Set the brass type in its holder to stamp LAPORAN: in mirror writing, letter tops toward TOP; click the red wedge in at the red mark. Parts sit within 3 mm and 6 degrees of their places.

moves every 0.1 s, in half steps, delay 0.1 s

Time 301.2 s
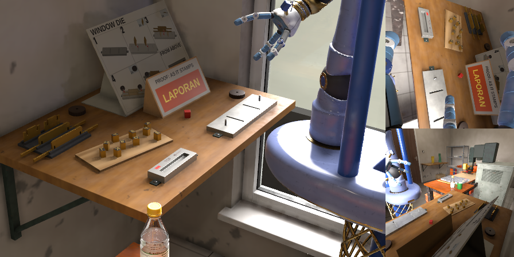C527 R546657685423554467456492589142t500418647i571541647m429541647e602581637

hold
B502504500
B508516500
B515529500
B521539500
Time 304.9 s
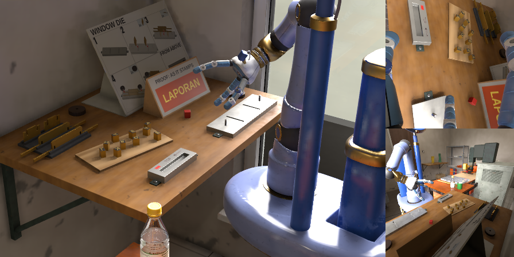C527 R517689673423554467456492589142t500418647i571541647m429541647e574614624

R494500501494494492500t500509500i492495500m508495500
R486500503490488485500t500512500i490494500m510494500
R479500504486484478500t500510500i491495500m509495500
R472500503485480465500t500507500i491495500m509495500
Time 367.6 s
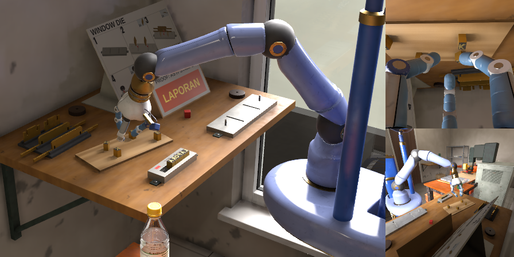C527 R452709649469590530408480467033t500476647i521512647m479512646e551631628

R443512533496430502500
R455516527498446501500
R468520521499462503500
R480516510498478501500
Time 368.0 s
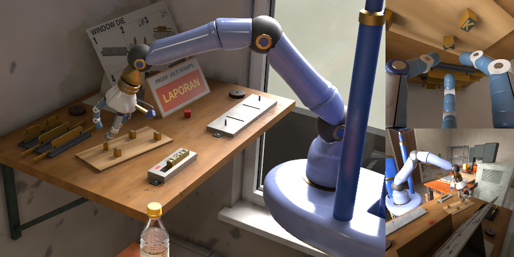C527 R440711656459591511435480426033t500476647i521512647m479512646e544635642

R491510505498490501500
hold
hold
hold
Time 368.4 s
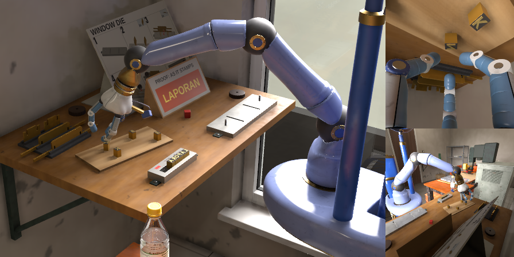C527 R437714657458590506444479420033t500476647i521512647m479512646e542637646

hold
R500508500500498500500
R499516498
R497524499
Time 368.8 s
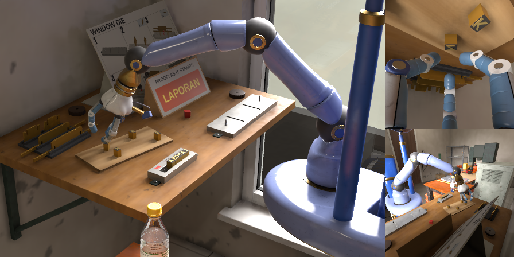C527 R437715657458590505444479420033t500476647i521512647m479512646e542637646

R499526498
R500524500
R500518500
R500510500
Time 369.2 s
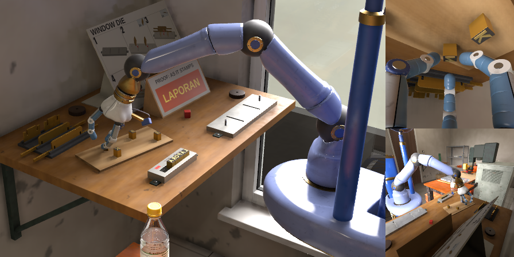C527 R437721657458590505444479420033t500476647i521512647m479512646e541638646

hold
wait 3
Rt500506500i496498500m504498500
hold
Rt500506500i496497500m504498500
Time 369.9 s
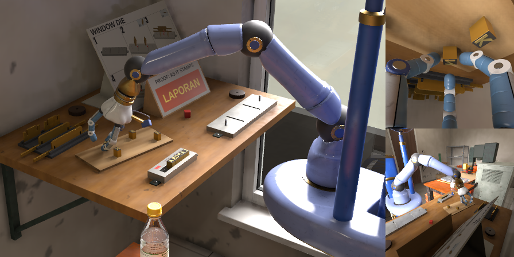C527 R437721657458590505444479420031t500477647i521512647m479512647e540639646

Rt500504500i496497500m504497500
Ri496497500m504497500
Rt500502499i498499499m501499499
Rt500505498i495497497m504498498
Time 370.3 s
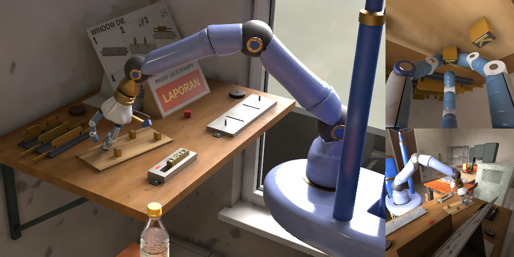C527 R437721657458590505444479420021t500482647i517510647m484509647e540639646

Ri495496497
R500496500t500506497i494495497m504498498
R500490500t500505498
R500480500
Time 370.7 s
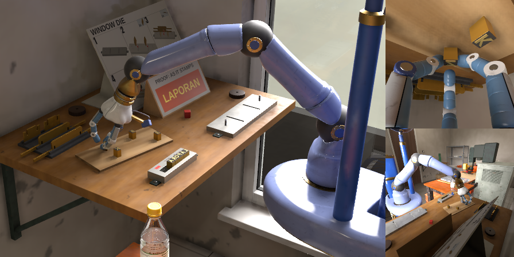C527 R437721657458590505444479420017t500484647i515511646m488507645e540639646

R500468500i496494497e506494495
R505460497500496500500e511488495
R513458491500490500500
R529462483500480500500
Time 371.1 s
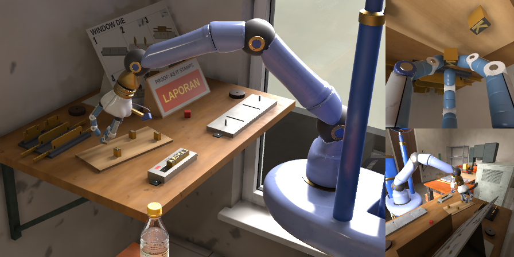C527 R437715657457590505445479419016t500484647i515511646m489506644e542637645

R547474469500468500500
R568484457499454498500
R587492442499440498500
R602498435499432498500
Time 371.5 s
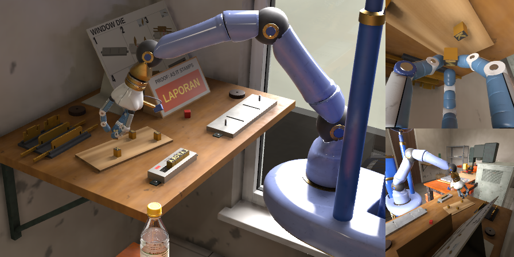C527 R447709650457590495466479408016t500484647i515510646m489506644e552629648

R608500430499426498500
R604504432499428498500
R594510437499434498500
R577514448498444496500
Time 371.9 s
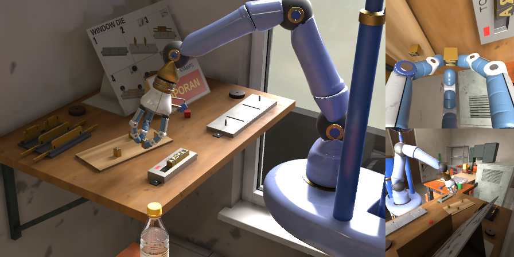C527 R469709635465590475516480403016t500484647i515510646m489506644e566621652

R557516462498458496500
R539516476499472498500t500505498i496493498
R521510487499486498500
R506506495
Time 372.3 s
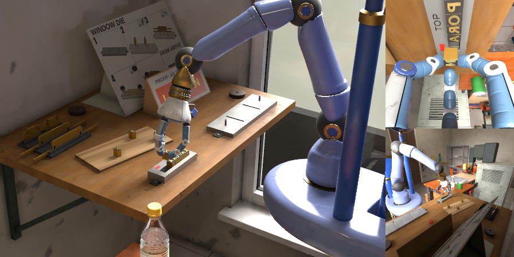C527 R483713625476591465546479414016t500484647i516510646m489506644e571619652

hold
hold
hold
R496506500501502497500
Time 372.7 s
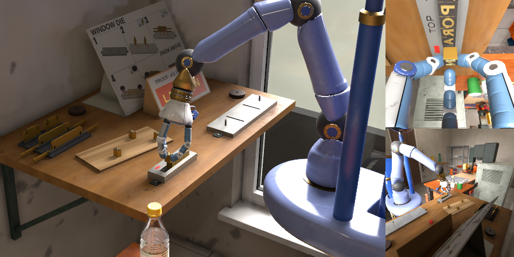C527 R484713625477591465547479415016t500484647i516510647m489506644e571619652

R495512498502506495500
R496514500
R500514500
R501512502
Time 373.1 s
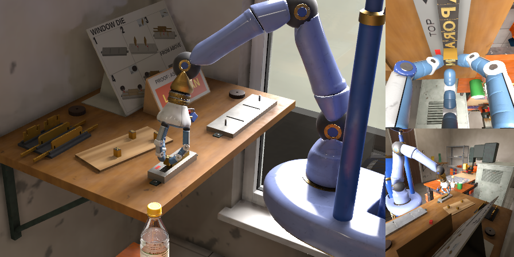C527 R483716625478591466545478413016t500484647i516510647m489506644e568620653

R500508500
R500506500
R502506499
R503506501
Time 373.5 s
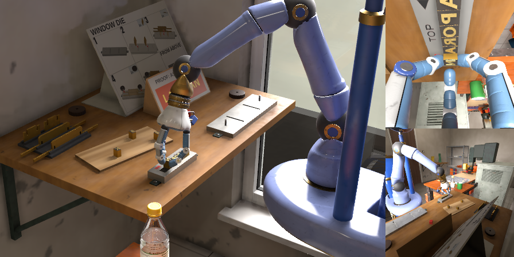C527 R483718625478591466545478413016t500484647i516510647m489506644e567621653

R501506502
R501504502
R501502502
hold
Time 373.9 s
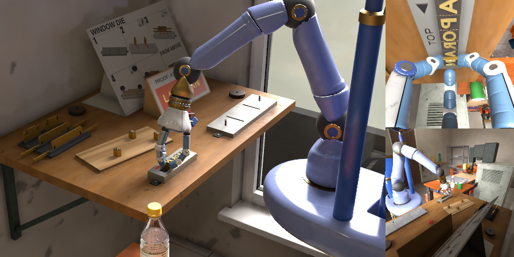C527 R483719625478591466545478413016t500484647i516510647m489506644e567621653

R501500502
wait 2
Rt500502499i498497499
Rt500499500i500499500
Ri501500500m499501500
Rt500498500i502500500m498501500
Rt500498500i502501500m497502501
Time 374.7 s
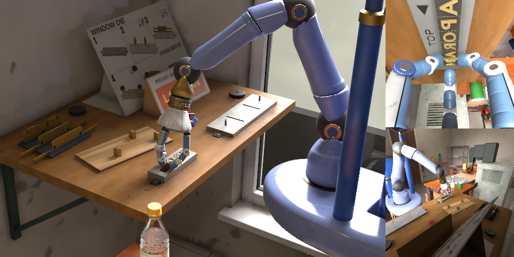C527 R483719625478591466545478413018t500482647i517511647m489507644e567621653

Rt500497500i503501500m497502501
Rt500494499i505502499m494503501
Rt500494500i503501500m494503502
Rt500494500i501501500m494503502
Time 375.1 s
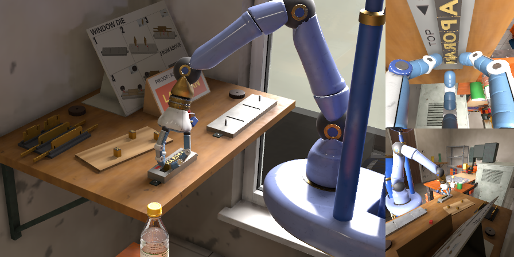C527 R483719625478591466545478413027t500478646i521512647m484509645e567621653

hold
R500498500
R500494500
R501484502m499501500
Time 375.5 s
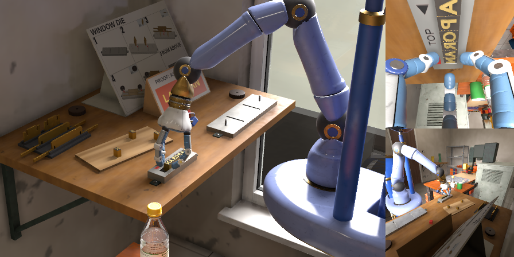C527 R483719625478591466545478413033t500474646i521513647m480512646e567621653

R502474504500502500500t500501500
R503466514500504500500t500502500
R503464532498508501500
R506470557496514502500
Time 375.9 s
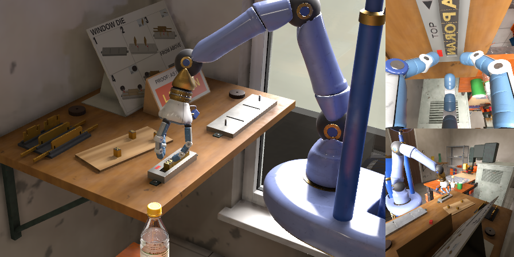C527 R483713627477591466543478412033t500475646i521513647m479512646e570620653

R511478580496520504500
R514486603496526504500
R516496620496530504500
R517500626496532506500
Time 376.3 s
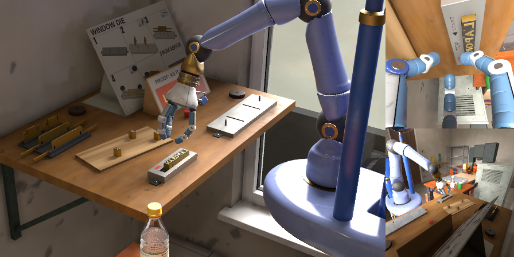C527 R486709647469589468528476407033t500476646i521513647m479512647e577617654

R518500630496534506500
R517500631496534506500
R517502631497534508500
R518502630497532508500
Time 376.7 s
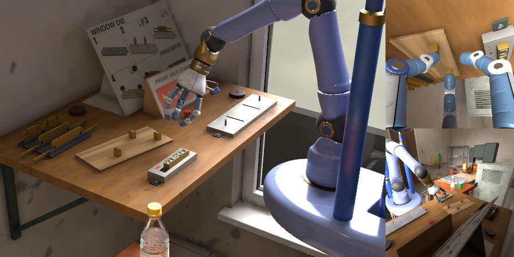C527 R489709675457586474505474404033t500476646i521513647m479512647e581617658

R518502630499532507500e496508527
R515508622499532507500
R514516607499530507500
R512522590501524506500
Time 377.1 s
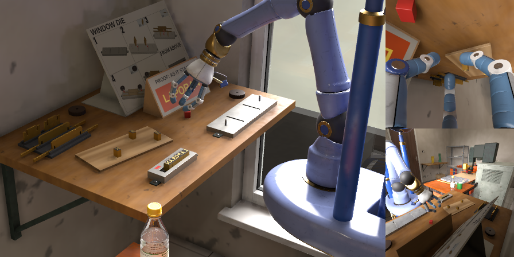C527 R493710703447583484484471406033t500476646i521513647m479512647e581619665

R509524567502518504500
R506520544501512502500
R502514521501506502500
R501508506
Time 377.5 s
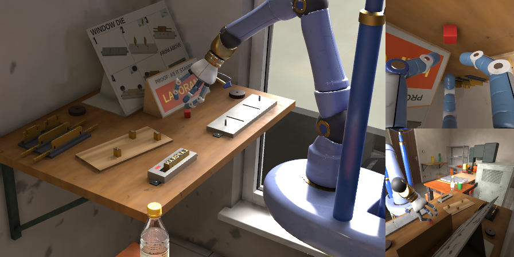C527 R495715716443582490474471408033t500476646i521513647m479512647e579621671

hold
R500500500500502500500
hold
hold
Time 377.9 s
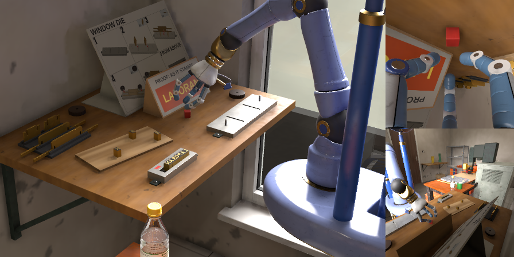C527 R495716717443582491473471408033t500476646i521513647m479512647e579622672

R503506496
R504514496
R504522496
R503528496
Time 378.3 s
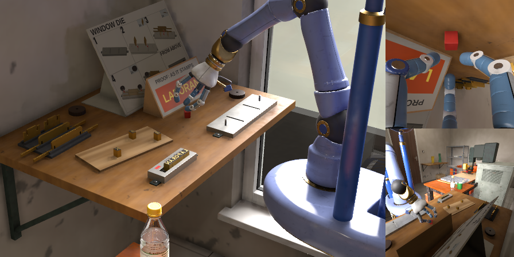C527 R495718716443582491473471408033t500476646i521513647m479512647e579622672

R501524497
R502518499
hold
R500502500
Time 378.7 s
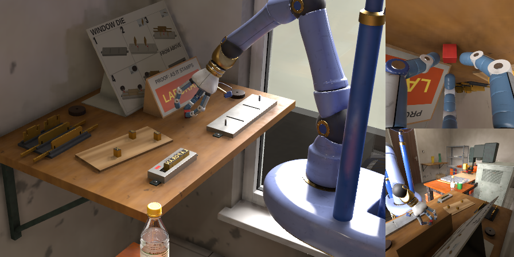C527 R496723716443582491473471408033t500476646i521513647m479512647e578623674

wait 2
R500500500t500502500i497498500m502499500
Rt500505500i495497500m504498500
Ri495497500
Rt500505500i495497499m504497500
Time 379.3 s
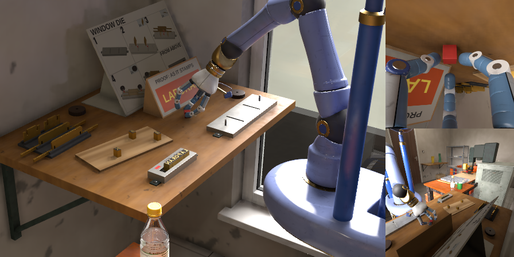C527 R496723716443582491473471408029t500478646i519512647m480512647e578623675

Rt500505500i496497499m504497500
Rt500501500i499499500m502499500
Rt500502499i495496498m503498498
Rt500503498i494495497m504498498
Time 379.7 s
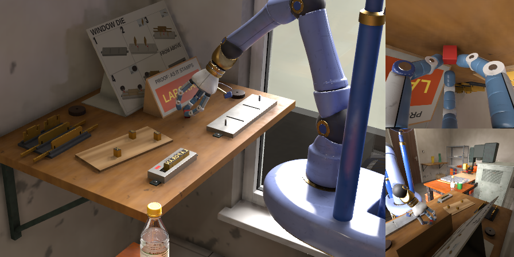C527 R496723716443582491473471408020t500482647i516510647m485509647e578623675

R500498500t500505498i493495497m505497498
R500492500m503498499
R500484500t500505498i496495498
R500470500i497494498
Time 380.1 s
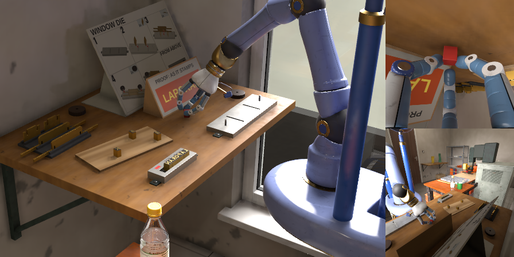C527 R496722716443582491473471408015t500482646i513510646m489506644e578623674

R499458498
R497452486500498500500
R496456470500492500500
R493468445500486500500
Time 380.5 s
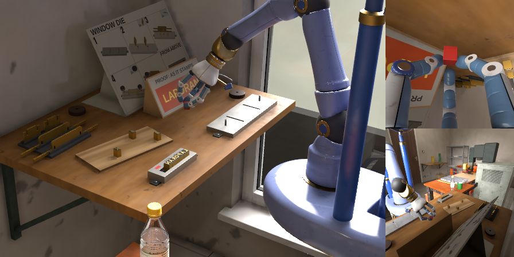C527 R495714714443582491473471408015t500482646i513510647m489506644e580621670

R488480419500478500500
R482490393500472500500
R482498375498468501500
R480500367498464501500i497493498
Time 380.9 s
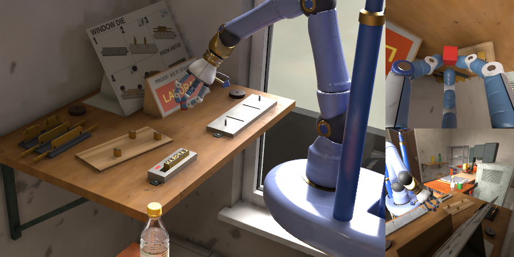C527 R493709697445582483487472405015t500482646i513510647m489506644e583618663

R479500365499462498500
R478500363499462498500
R480500362498464501500
R480500362498464501500
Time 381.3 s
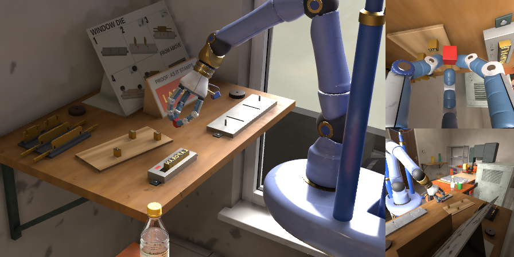C527 R488709667452582469513471405016t500482646i514509647m489506644e582617657

R479500365498464501500
R479504374498466501500
R483508386500470500500
R485512409500476500500
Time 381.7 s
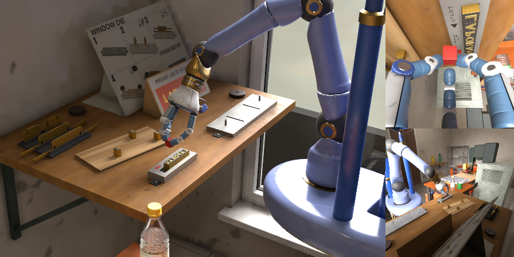C527 R484709638462582457538471412016t500482646i514509647m489506644e578617655

R490514436498484501500
R494510465498490501500
R496506484
hold
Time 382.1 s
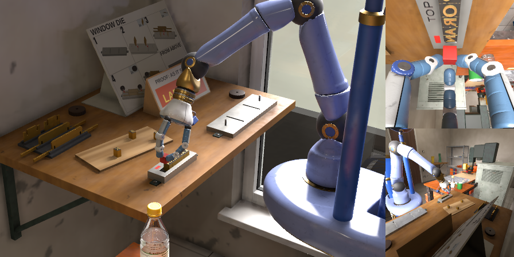C527 R481712622468582452549471418016t500482646i514509647m489506644e572619655

hold
hold
R500500500
hold
R502502499500494500500
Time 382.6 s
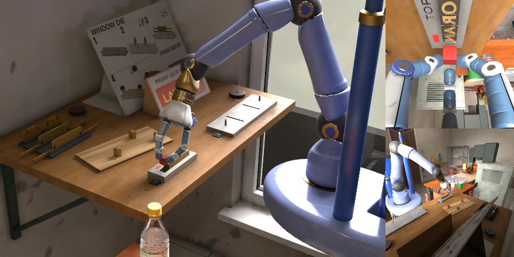C527 R481713622468582452550471418016t500482646i514509647m489506644e571620655

R502504499500490500500
R500506500
R498508501500498500500
R500508500
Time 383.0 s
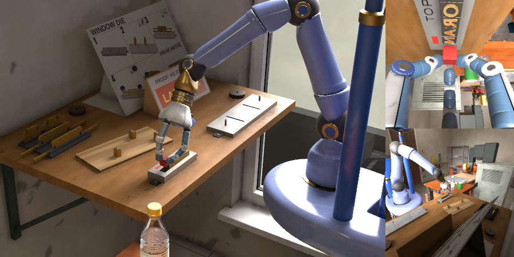C527 R481714621470582450553471421016t500482646i514509647m489506644e570620656

R500508500
R500508500
R501510502
R501508502
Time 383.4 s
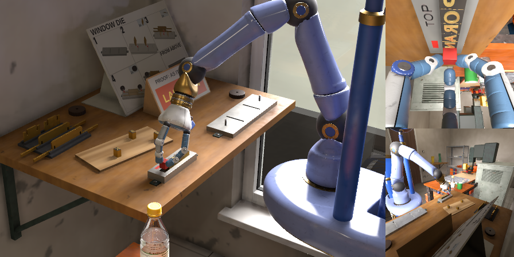C527 R481716621470582450554471421016t500482646i514509647m489506644e569621657

R500508500
R500508500
R500508500e496500496
R500508500
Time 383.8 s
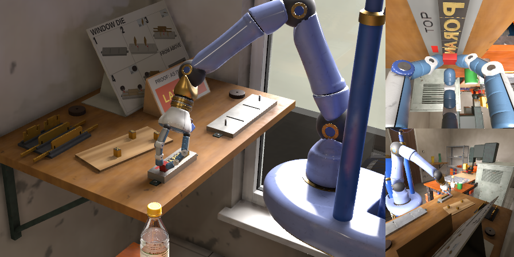C527 R481718622470582450553471421016t500482646i514509647m489506644e568621657

R502508499
R501506502
R500502500
hold
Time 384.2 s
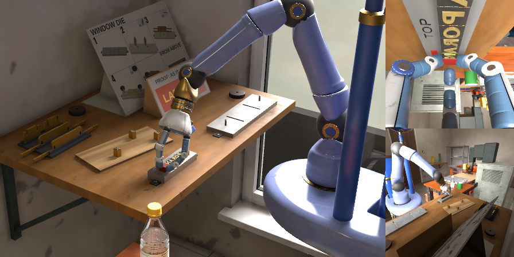C527 R481719622470582450553471421016t500482646i514509647m489506644e567621657

R500500500
hold
hold
Rt500503499i497495498
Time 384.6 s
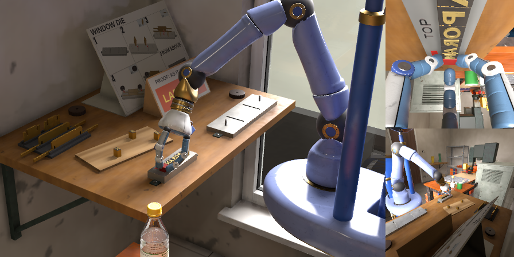C527 R481719621470582450553471421016t500482646i514509647m489506644e567622657

Rt500501500i499498499
Rt500499500i501500500
Rt500499500i501501500m499501500
Rt500498500i502501500m498501500
Rt500497500i502501500m497502500
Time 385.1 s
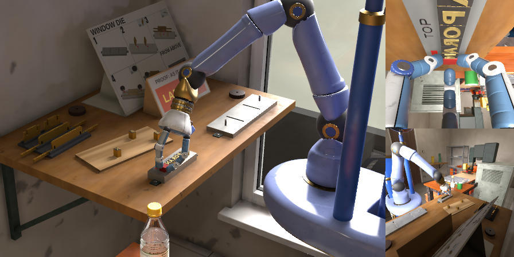C527 R481719621470582450553471421018t500481646i516511647m489506644e567622657

Rt500495500i504501500m496502500
Rt500495500i503501500
Rt500495500
hold
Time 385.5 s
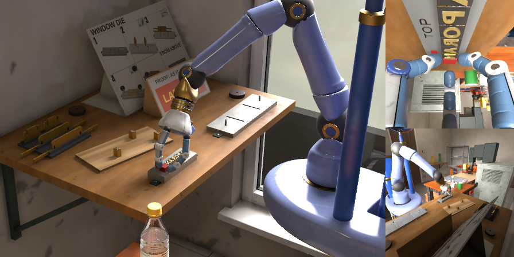C527 R481719621470582450554471421025t500477646i519512647m485508644e567622657

Rt500496501
R501496502
R501490502
R501486502t500499501
R501486502t500503500i501500499m497502501
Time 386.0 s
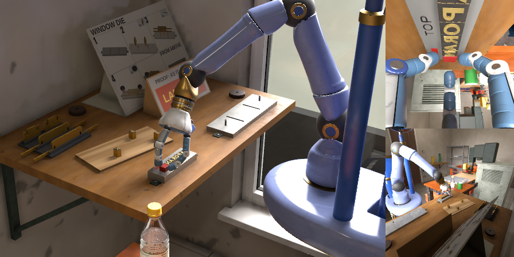C527 R482718622470582450554471421028t500474646i519512647m485508644e568621657

R501490502m496502502
R500496500m496502502
Rm498502501
hold
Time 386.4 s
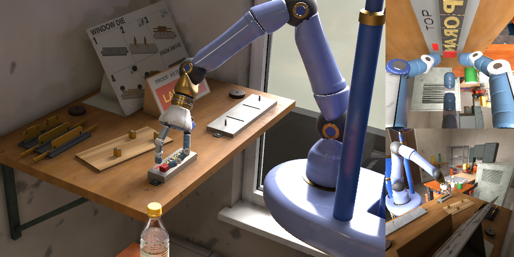C527 R482716622470582450553471421029t500477646i520512646m481511646e569621656

Rt500502500i498499500m502499500
Rt500505500i496498500m504498500
hold
Rt500505500i496497500m504498500
Rt500505500i496497500m504498500
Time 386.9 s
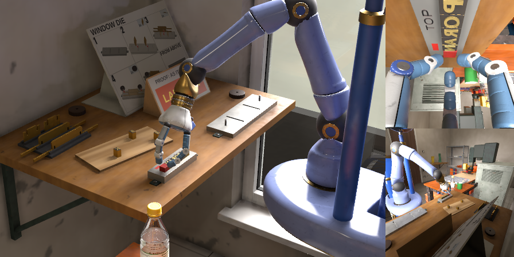C527 R482716622470582450553471421022t500481646i517510646m484509646e569621656

Ri496497500m503498500
Rt500502499i497498499m503498499
Rt500504498i495497497m505497497
Rt500501500i498499500m501499500
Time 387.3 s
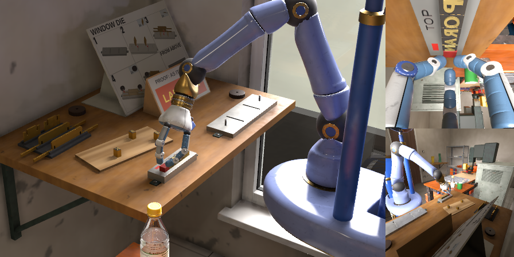C527 R482716622470582450553471421012t500486646i513507646m488507646e569621656

R500502500t500503499i496498498m504498498
R500506500
R500512500t500498501i502501501m498501501
R500516500
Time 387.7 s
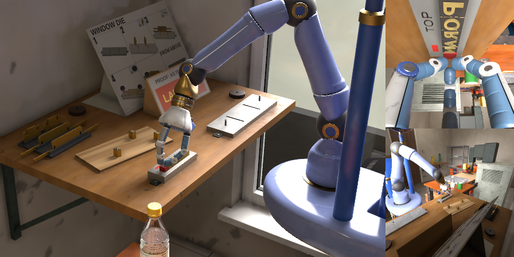C527 R481717622470582450554471421004t500489644i509505644m492505644e568621656

R502518499t500495503
R502522499t500493503i504501502
R504522498t500492505i505501503m499500501
Rt500490506
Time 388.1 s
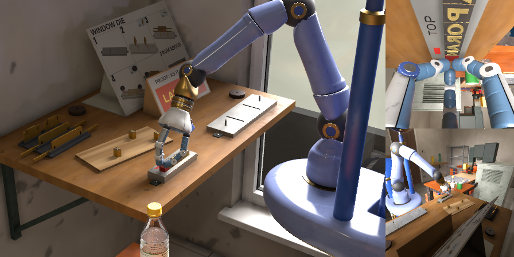C527 R481718622469581450554472420005t500492643i508508644m488507646e567621657

Rt500494504i503498502m502499499
R504518496t500497502i500496500m506497497
R504512496t500496502i501497500m504498498
R504504496t500494503i503498501m501499500
R503502496m499500501
